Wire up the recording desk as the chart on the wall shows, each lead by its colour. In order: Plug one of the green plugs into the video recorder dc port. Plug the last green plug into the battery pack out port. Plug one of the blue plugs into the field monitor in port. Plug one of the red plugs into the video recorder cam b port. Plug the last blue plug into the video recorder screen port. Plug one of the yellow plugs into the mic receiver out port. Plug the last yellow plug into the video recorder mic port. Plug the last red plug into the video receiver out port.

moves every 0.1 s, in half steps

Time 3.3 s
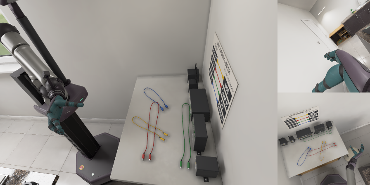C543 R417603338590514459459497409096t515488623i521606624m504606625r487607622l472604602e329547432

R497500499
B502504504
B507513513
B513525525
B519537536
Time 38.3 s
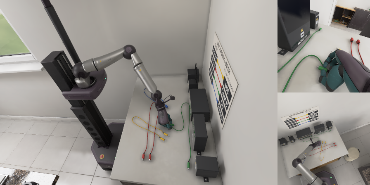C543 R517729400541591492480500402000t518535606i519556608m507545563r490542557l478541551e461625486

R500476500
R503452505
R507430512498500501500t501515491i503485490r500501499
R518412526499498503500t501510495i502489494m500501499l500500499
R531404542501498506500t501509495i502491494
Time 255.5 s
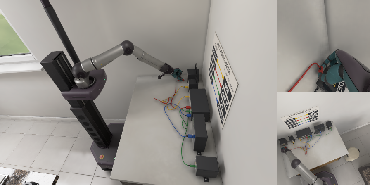C543 R556724514568567469517527595008t515530624i516563625m507544572r490540564l478539558e458617487

Ri500495499m500500497r500500497
Rm500500497l500501498
Rm500500497r500501498
hold
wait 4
R495498499
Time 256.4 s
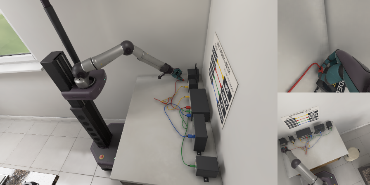C543 R556724514568567469517527595007t515531625i515562626m507544568r491541561l478540555e458617487

hold
hold
hold
hold
R495500496509500499500
R496502493518500498500
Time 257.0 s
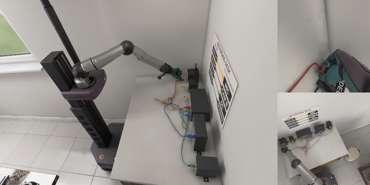C543 R556724515568567469517526595007t515531625i515562626m507544568r491541561l478540555e458617487

R496504490527500495500
R495504489534500494500
R495504489533500492500
R496504490531500493500
R498502492522500494500
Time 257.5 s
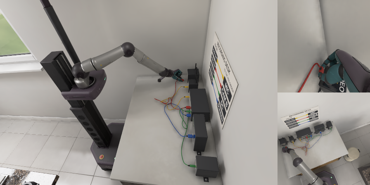C543 R555725513570569483518506598007t515531625i515562626m507544568r491541561l478540555e460619482

hold
hold
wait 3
Rt501507498i501494498
Rt502512497i502490497m500500499r499501499l500500499
R497498499t502514496i502487496m500500497r499500497l500501498
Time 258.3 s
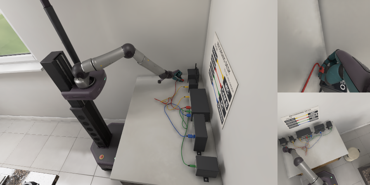C543 R556725513571569487518500598006t515532625i515562625m507544568r490541561l478540555e460620480

R497494499r500500497
R498486501503500501500m500500497r500501497l501501498
R499476503t502514496i502487496m500501498l500501498
R500468504504502500500
R500464504504502500500
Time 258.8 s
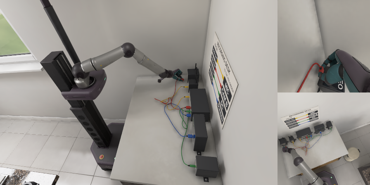C543 R556723514571570487518499598006t515532625i515562625m507545564r490542557l478542552e460618480

R499466505504502500500m500500499r500501499l500500499
R500466504504500500500
R499474503
R498484501503500501500
hold
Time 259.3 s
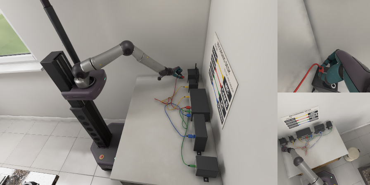C543 R556718515571570489519497598006t515532625i515562625m507545563r490543556l478542551e459614479

hold
hold
hold
hold
R499498498
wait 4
R500498500500504500500
R502496499499506498500
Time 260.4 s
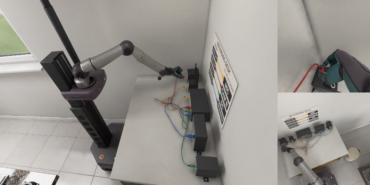C543 R556717515570570488520497598006t515532625i515562625m507545563r490543556l478542551e459614479

R504496500499508498500
R504496500499510498500
R505496501499510498500
R504498500499510498500
R504498500499510498500
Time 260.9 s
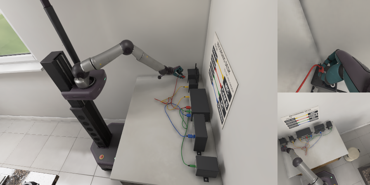C543 R558717515570569483526497597006t515532625i515562625m507545563r490543556l478542551e459614482

R504496500499510498500
R505496501499510498500
R504496500499510498500
R504498500499510498500
R504498500499510498500
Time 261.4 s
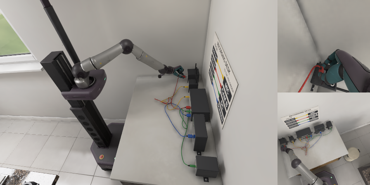C543 R559717515569569478532498595006t515532625i515562625m507545563r490543556l478542551e458614486

R506498499
R508496498
R507496496
R505496497
hold
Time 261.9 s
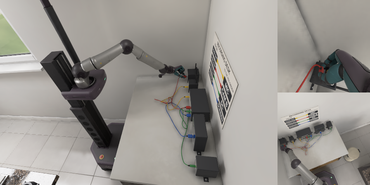C543 R561717514569568476535498594006t515532625i515562625m507545563r490543556l478542551e458616487

hold
hold
R498500501
R499500503
R500498504
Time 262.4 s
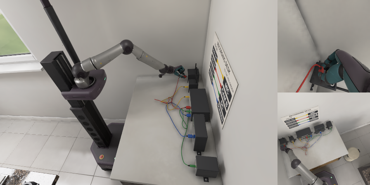C543 R561717515569568476535498594006t516532625i515562625m507545563r490543556l478542551e458616487

R499496505
R499496505
R499496503500496500500
R498496501500494500500
R498498497500492500500
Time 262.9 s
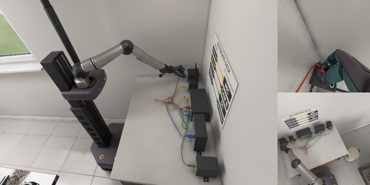C543 R561717516569569477533498594006t516532625i515562625m507545563r490543556l478542551e458616487

R499498494500492500500
R499498494502490499500
R499498494502490499500
R499498494500492500500
R499498494500492500500t499514495
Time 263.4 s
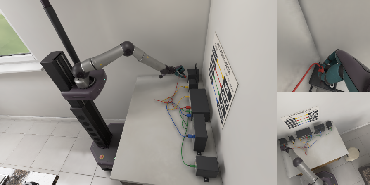C543 R561717515571568482527498596006t517532625i515562625m507545563r490543556l478542551e459616482

R499498494500492500500
R499498494500492500500
R500498493500492500500
R500498493500490500500
R500498493500490500500
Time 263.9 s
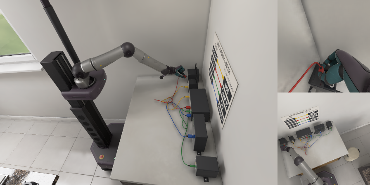C543 R561717515571569486521498598006t516532624i515562625m507545563r490543556l478542551e460617479

R500498493500492500500
R500498493500492500500
R500498493502492499500
hold
hold
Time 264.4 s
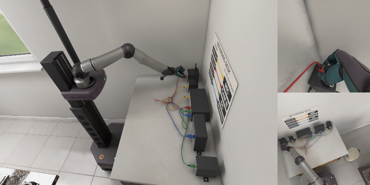C543 R561717514572569490516498599006t517532624i515562625m507545563r490543556l478542551e461617476

hold
hold
Rt499517495i503484495l501500500
R501500495t500526490i505475489
R502500492t501530487i506470486
Rt501530487
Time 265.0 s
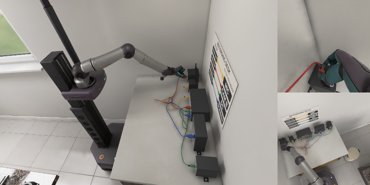C543 R561717514572568490516498599005t516533624i515561625m507545563r490543556l478542551e461618476

R502500492
R505500492
R506500491
R509500492
R511500491
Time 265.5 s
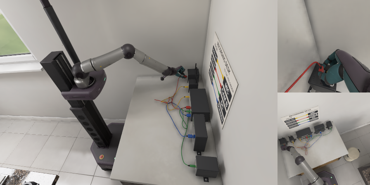C543 R562717514572569490516497599005t517533624i515561625m507545563r490543556l478542551e461618476

R513500490
R514500489
R517498490
R519498489
R520498487t499529487i506470486
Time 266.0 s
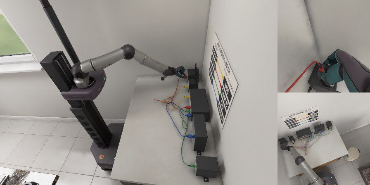C543 R563717514572569490516497599005t518533624i515561625m507545563r490543556l478542551e461620476

R523500488t501529487
hold
R517500490
hold
hold
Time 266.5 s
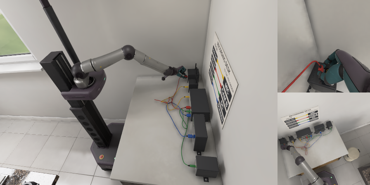C543 R564717513572569490515498599005t520533624i515561625m507545563r490543556l478542551e461621476

hold
R504498491
R496498493t499523492i504477491
Rt499508498i501492498
R498498492t500499500i500501500
Rt501497500i500503500
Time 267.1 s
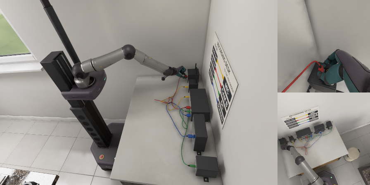C543 R564717513572569490516497599006t519533624i515563626m507545563r490543556l478542551e461620476

R500498493t500495500i500504500
Rt498493500i500503499m500500502r500498503l501498502
Rt497495500i500503499m500499507r500499503l500499503
Rt497498500m499499509r500498507l500498506
Rt497500500i500500501m499499507r500500504l500499504
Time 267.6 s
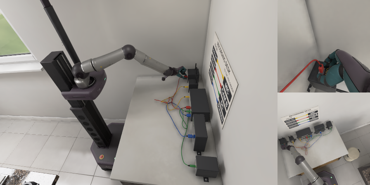C543 R564717512572568490516498599015t517526624i515569625m507543570r490541560l478540554e461620476

Rm500500504r500500504l500500502
R495496499i500498500r500500502l500500502
R493492500r500500502
R487488501m500500501
R473476502r500499501l501500501
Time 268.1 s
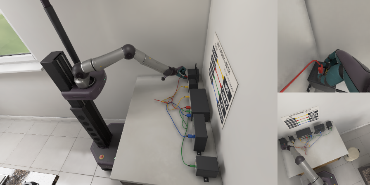C543 R564716513572568490516498599014t515526624i515568625m507543573r490541565l478540558e461618476

R458460504t500493500i500507500r500499501
R446440507t500490500i500510500r500499501
R435422509l500500501
R422420515
R411424515
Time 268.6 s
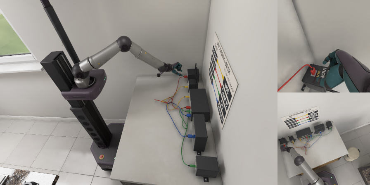C543 R554705514573568490516497599029t515517624i515577625m507543574r490540566l479539559e457602476

R402432516
R398438518
R402446516
R411454515
R427466512
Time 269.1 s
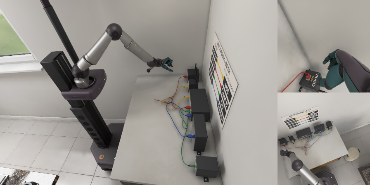C543 R535693518572568490516497599029t515516624i515578625m507543574r490540566l479540560e446584481

R446474507
R465484505
hold
hold
hold
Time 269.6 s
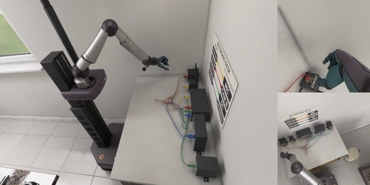C543 R528690519572568490516498599029t515516624i515578625m507543574r490540566l479540560e442579483

hold
hold
hold
hold
hold
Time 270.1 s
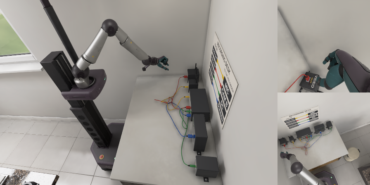C543 R528690519572568490516498599029t515516624i515578625m507543574r490540566l479540560e441579483

hold
hold
hold
hold
hold
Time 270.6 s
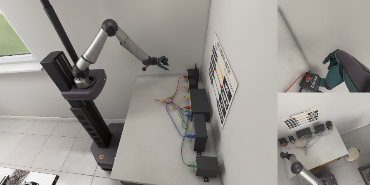C543 R528690519572568490516498599029t515516624i515578625m507543574r490540566l479540560e441579483

done
